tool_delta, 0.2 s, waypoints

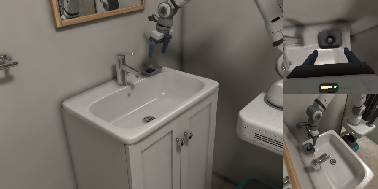R 54 406 1275, -22 95 22, 70 0 72, 89. Camera 660, -2 44 90, 100 5 0

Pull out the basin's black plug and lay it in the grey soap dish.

R480500460499500501521
